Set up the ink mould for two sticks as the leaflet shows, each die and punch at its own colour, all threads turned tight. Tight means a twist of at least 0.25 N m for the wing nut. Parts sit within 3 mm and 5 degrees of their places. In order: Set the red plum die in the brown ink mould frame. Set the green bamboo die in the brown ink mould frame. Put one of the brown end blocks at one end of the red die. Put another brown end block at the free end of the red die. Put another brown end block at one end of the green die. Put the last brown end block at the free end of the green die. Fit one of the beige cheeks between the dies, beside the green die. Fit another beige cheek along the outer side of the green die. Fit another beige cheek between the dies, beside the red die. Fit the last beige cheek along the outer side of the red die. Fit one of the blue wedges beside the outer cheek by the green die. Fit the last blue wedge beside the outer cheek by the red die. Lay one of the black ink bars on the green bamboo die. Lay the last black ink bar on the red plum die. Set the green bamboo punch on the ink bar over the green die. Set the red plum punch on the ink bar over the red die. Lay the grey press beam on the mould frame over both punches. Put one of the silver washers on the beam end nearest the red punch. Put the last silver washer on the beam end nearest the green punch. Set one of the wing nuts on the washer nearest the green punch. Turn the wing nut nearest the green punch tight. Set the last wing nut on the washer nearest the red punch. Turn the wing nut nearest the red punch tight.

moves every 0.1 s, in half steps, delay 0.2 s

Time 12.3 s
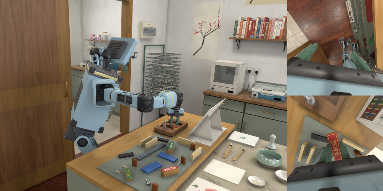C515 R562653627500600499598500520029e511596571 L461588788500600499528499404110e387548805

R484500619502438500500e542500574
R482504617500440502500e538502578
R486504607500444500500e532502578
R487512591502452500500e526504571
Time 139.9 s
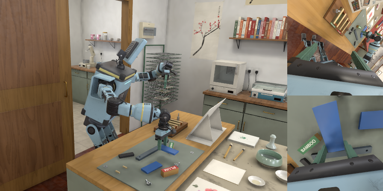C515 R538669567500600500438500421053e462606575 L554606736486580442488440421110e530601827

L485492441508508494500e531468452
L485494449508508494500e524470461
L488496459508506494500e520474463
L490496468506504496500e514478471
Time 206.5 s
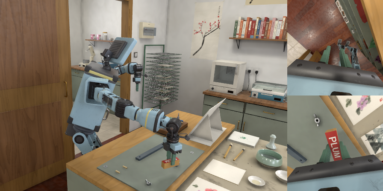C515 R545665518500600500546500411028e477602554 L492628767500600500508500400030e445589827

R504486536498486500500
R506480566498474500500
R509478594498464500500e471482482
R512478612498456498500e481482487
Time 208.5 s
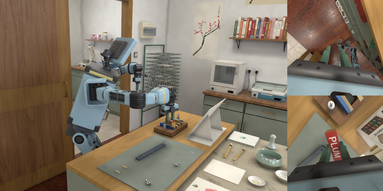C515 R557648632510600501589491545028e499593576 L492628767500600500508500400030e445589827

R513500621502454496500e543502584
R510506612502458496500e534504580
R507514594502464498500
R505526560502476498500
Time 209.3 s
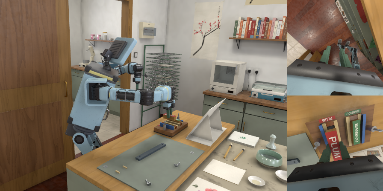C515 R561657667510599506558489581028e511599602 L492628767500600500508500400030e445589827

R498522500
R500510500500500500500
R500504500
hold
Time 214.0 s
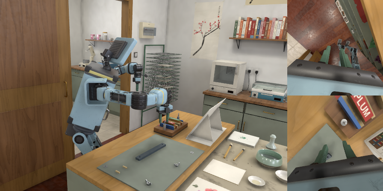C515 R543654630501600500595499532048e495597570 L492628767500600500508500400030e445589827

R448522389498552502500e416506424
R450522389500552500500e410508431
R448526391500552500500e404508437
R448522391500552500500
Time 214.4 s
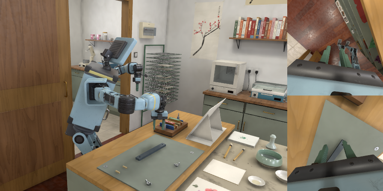C515 R532659605501600500600499492048e476597553 L492629767500600500508500400030e445589827

R450522391500552502500
R450524393500550502500
R452524398500548500500
R457528410498542500500
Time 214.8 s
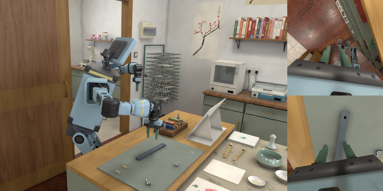C515 R520664582500600500589500454048e455599543 L492628767500600500508500400030e445589827

R470536434498530500500
R482540461500518500500
R493532484500508500500
R500522498
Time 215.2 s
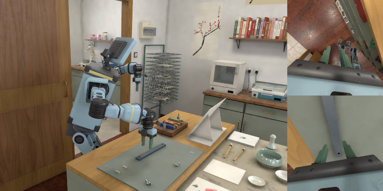C515 R513671567500600500575500434048e443599540 L492628767500600500508500400030e445589827

hold
R500502500
hold
hold
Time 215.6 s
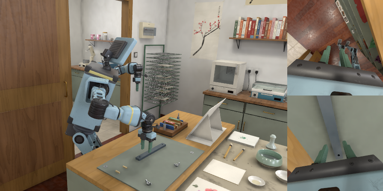C515 R513674566500600500575500433048e444599540 L492628767500600500508500400030e445589827

R506502508
R513504515
R523506525
R530508532
R532510536
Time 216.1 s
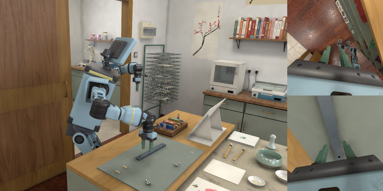C515 R516675569500600500575500433048e447600541 L492628767500600500508500400030e445589827

R530512532
R521520523
R511526511
R504524504
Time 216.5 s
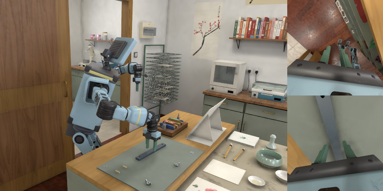C515 R522678576500600500575500433048e456601543 L492628767500600500508500400030e445589827

R502516502
R500508500
hold
hold
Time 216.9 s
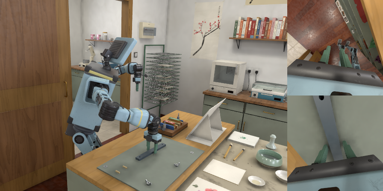C515 R523682577500600500575500434048e458602544 L492628767500600500508500400030e445589827

R500500500500500500474
hold
hold
hold
hold
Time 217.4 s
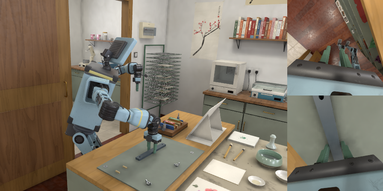C515 R523682577500600500575500433032e458602544 L492628767500600500508500400030e445589827

hold
R500498500
R500488500
R500474500
R502450500
R500436502
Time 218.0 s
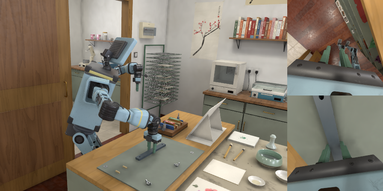C515 R523680576500600500575500434032e457602544 L492628767500600500508500400030e445589827

R500438502
R500456500
R502476500
hold
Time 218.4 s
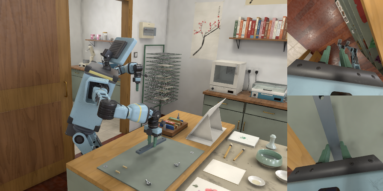C515 R523669576500600500575500434032e455600543 L492628767500600500508500400030e445589827

hold
hold
R505486514
R512478529e522492507
R525466557500498500500e547490517
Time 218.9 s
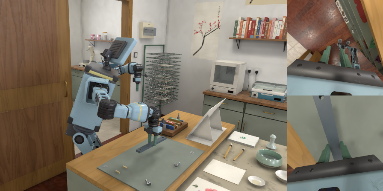C515 R523669577500600500575500433032e456600543 L492628767500600500508500400030e445589827

R534458580e561490525
R541454598500496500500e574490534
R544454602e583490544
R546454604502496498500e583486552
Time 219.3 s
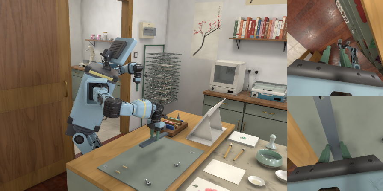C515 R529662590500600500575500434032e469598549 L492628767500600500508500400030e445589827

R546456604502496498500e579484558
R548464606e580486566
R546476608500496500500e578490574
R546484608e575494582
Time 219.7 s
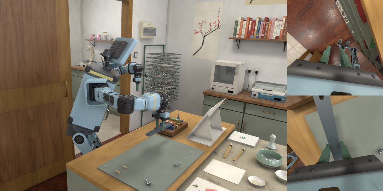C515 R539653613500600500577500436032e487595561 L492628767500600500508500400030e445589827

R548482610502496498500e569492588
R546490610502496500500e561496593
R548492610500496500500e556496601
R548490610500496498500e550496607
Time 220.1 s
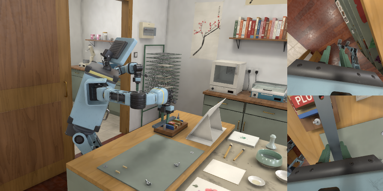C515 R550651637500600500578500438032e502594581 L492628767500600500508500400030e445589827

R548492610500496498500e540498612
R546492608e532500616
R544492600502496498500e522500613
R534506578e513506595
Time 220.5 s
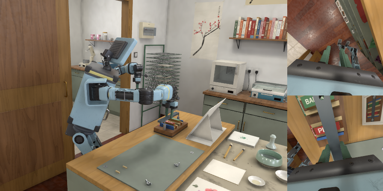C515 R561650661500600500580500440032e512594606 L492628767500600500508500400030e445589827

R525512553e506508570
R513516523e504510538
R506512506e501508512
Re502504502
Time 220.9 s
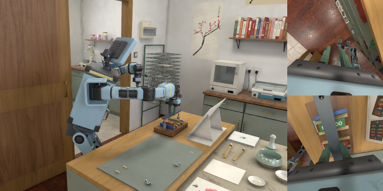C515 R567652677500600500581500441032e513596622 L492629768500600500508500400030e445589827

R500496498
hold
hold
hold
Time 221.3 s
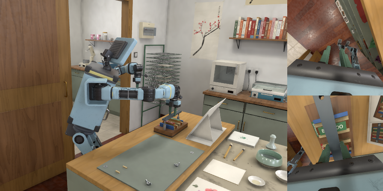C515 R568654677501600500581500441032e513597622 L492628767500600500508500400030e445589827

hold
R498494498
hold
R498494498
R498494500
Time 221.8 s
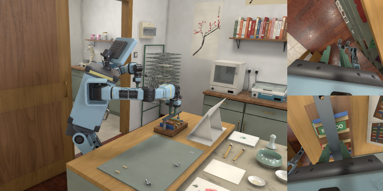C515 R568654676501600500581500441032e513597622 L492628767500600500508500400030e445589827

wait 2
R498496500
R498498500
R498498500498500500500
R500498502
R500498502
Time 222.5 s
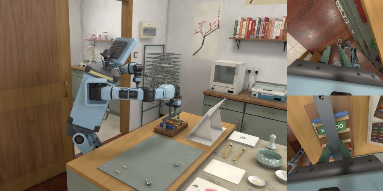C515 R568655676501600500581500441032e513597622 L492628767500600500508500400030e445589827

R498500500
R498502498
R500504498
R500504500
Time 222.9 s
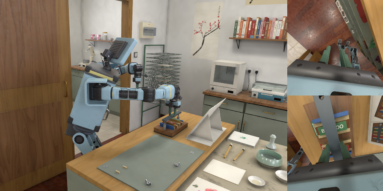C515 R567656677500600500581499441032e513598622 L492628767500600500508500400030e445589827

R500504500
R500502498
R500500496
R500498496
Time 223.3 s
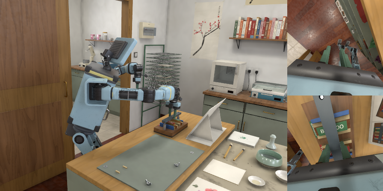C515 R568658676500600500581499441032e513599622 L492628767500600500508500400030e445589827

R500498496
hold
hold
hold
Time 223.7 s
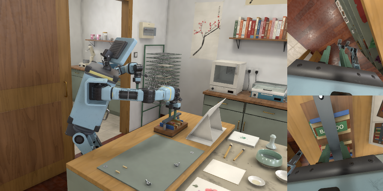C515 R568659676500600500581500441032e513600622 L492628768500600500508500400030e445589827

hold
R498496500
R498496502
R498498502
R498498500
R498498500
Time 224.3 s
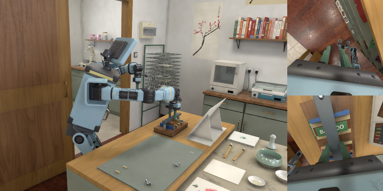C515 R568660676501600499581499441032e513600622 L492628767500600500508500400030e445589827

R500498500
R500500500
R498504500
R500494500
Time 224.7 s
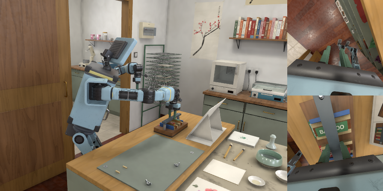C515 R568660676501600500581499441032e513600622 L492628767500600500508500400030e445589827

hold
hold
hold
hold
hold
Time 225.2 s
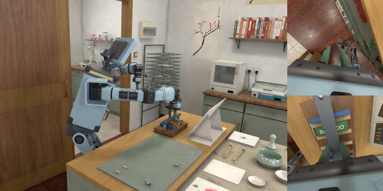C515 R568660676501600500581499441032e513601622 L492628767500600500508500400030e445589827

R500490502
R500486502
R500486500502500500500
R500490496
hold
R500494498
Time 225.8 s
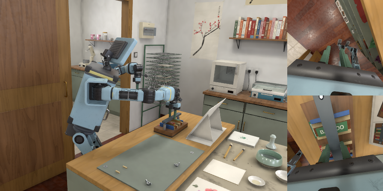C515 R568659677500600500581500441032e513600622 L492628767500600500508500400030e445589827

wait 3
R498496502
R498496504
R498498504
R500498502
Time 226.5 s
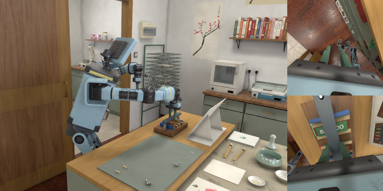C515 R568659676500600500581500441032e513600622 L492628767500600500508500400030e445589827

R498498500
R498498500
R498498500
R500500500
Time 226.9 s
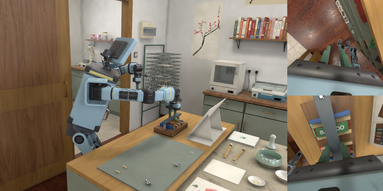C515 R568660677500600500581500441032e513601622 L492628767500600500508500400030e445589827

R500504500
R498506500
R498506500
R500502500
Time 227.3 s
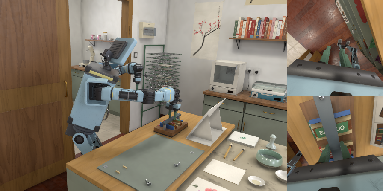C515 R568662677500600500581500441032e513602622 L492628767500600500508500400030e445589827

R500500500
hold
hold
R498502500500500500510
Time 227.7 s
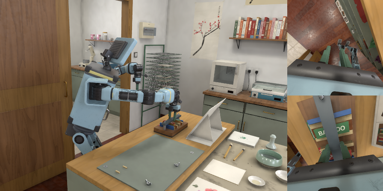C515 R568664677500600500581500441032e513603623 L492628767500600500508500400030e445589827

R498502500500500500506
hold
R500502500
hold
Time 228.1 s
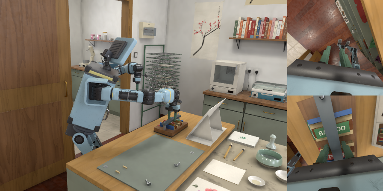C515 R568664677500600500581500441038e513603623 L492628767500600500508500400030e445589827

R500498500
R500486500
R500470498
R491460488500504500500
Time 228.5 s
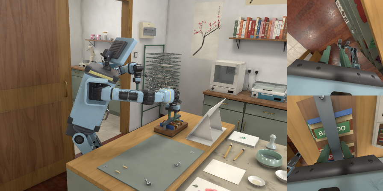C515 R568663677500600500581500441038e513602623 L492629767500600500508500400030e445589827

R478456471500508500500
R463460450500514500500e494472420
R444476425500522500500e484478393
R431492410500528502500
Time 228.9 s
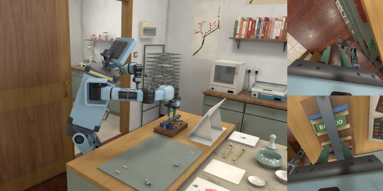C515 R563654671501600500577499437038e513597612 L492629767500600500508500400030e445589827

R427498404500530502500
R425502402500530502500
R425500402500530502500
R423500402500530502500e438494395
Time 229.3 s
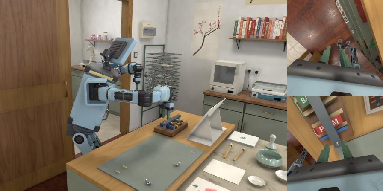C515 R547653651501600500562500421038e505596586 L492629767500600500508500400030e445589827

R423502402500530502500
R425502402500532502503
R425502402498532502500
R426508400498530502500
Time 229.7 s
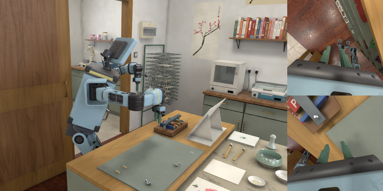C515 R531653630501600501542500409038e490596564 L492628767500600500508500400030e445589827

R430512400500530502500
R438514397500530502500
R448514393500530500500
R454514388500530500500
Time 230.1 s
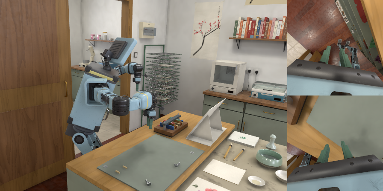C515 R514656605500600500517500402041e467598548 L492628767500600500508500400030e445589827

R454516388498530502500
R452514390498528502500
R446512393500528500500
R436512397500528500500e383502492
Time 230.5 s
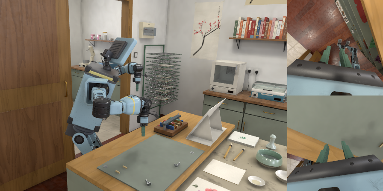C515 R505659583500600500498500400041e442598540 L492628767500600500508500400030e445589827

R429514402498526500500
R421514410498526500500
R413514417500526502500
R408512423500528500500e387496528
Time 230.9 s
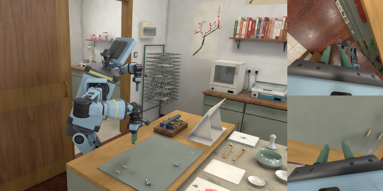C515 R489662562500600500477500403041e416598540 L492628767500600500508500400030e445589827

R404512427498530500500e392498536
R404514429498530500500e402496541
R408516427500530502500e414496543
R422520428500526500500e438500535
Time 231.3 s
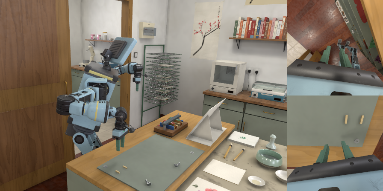C515 R468665546500600500456500410041e393597548 L492629767500600500508500400030e445589827

R440528437500522500500e459502524
R464538456500514500500e486506509
R483548477500506502500e500510500
R494546492
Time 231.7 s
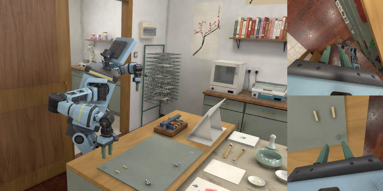C515 R455671533500600501442501418041e383597553 L492628767500600500508500400030e445589827

R500534498
R500518500
hold
hold
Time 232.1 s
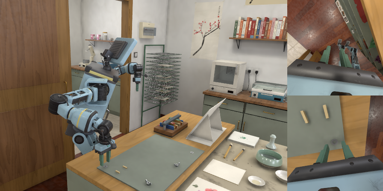C515 R454679531500600501442500419041e385599552 L492628767500600500508500400030e445589827

hold
R502504500
R504508500
R504514500
R502518500
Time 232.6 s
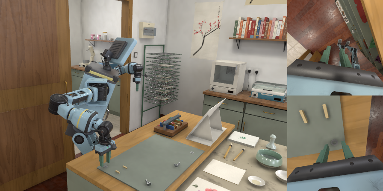C515 R454680531500600501442500419041e385599552 L492628767500600500508500400030e445589827

R500516500
R500510500
R500506500
hold
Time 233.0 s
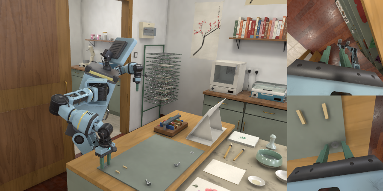C515 R454683531500600501442500419041e386599552 L492628767500600500508500400030e445589827

hold
R500502500498502500477
hold
R498502498500500500500
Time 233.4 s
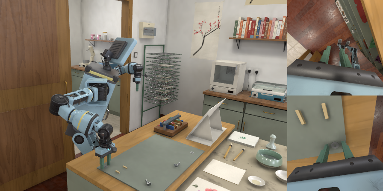C515 R455683532500600500441500419025e386600551 L492628767500600500508500400030e445589827

hold
hold
R500502500500500500493
R500494500500500500504e496506502
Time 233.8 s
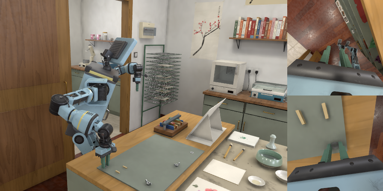C515 R454683531500600500441500419023e386600552 L492628767500600500508500400030e445589827

R500484500
R500466500
R500448500
R500446502
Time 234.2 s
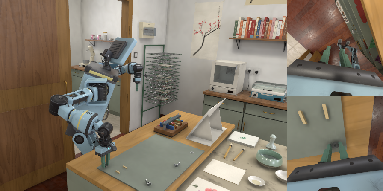C515 R454679531500600500441500419023e385599552 L492628767500600500508500400030e445589827

R500458500e494494504
R500476500
hold
hold
